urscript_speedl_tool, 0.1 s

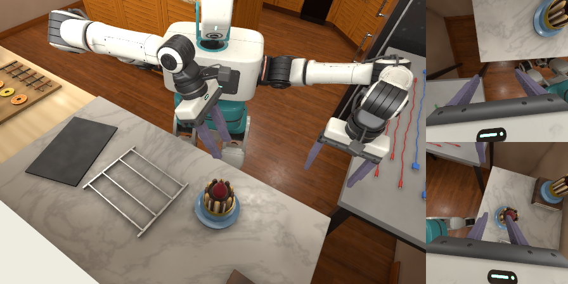R 46 515 409, 41 89 -20, -42 -1 -91, 52. L 342 563 364, 0 100 0, -89 0 46, 104. Base. Camera 1618, 4 77 63, 100 -5 0

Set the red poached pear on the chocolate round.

speedl(in_tool([-0.010, -0.029, -0.017, 0.00, 0.00, 0.00]), a=5) # right
rq_move(151) # right
speedl(in_tool([0.000, 0.000, 0.000, 0.00, 0.00, 0.00]), a=5) # left
rq_move(47) # left
set_base([0.000, 0.000, 0.00])
